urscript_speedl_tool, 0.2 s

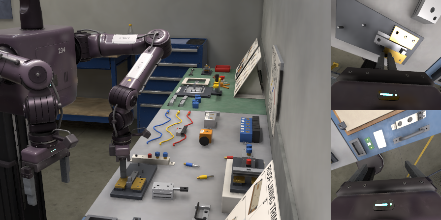R -289 483 864, 0 100 0, -43 0 -90, 110. L -152 644 1252, 0 100 0, 14 0 -99, 8. Base. Camera 694, 0 31 95, 100 1 0

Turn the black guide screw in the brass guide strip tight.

speedl(in_tool([0.000, 0.000, 0.000, 0.00, 0.00, 0.00]), a=5) # right
rq_move(0) # right
speedl(in_tool([0.000, 0.000, 0.000, -0.02, 0.00, 2.07]), a=5) # left
rq_move(255) # left
set_base([0.000, 0.000, 0.00])
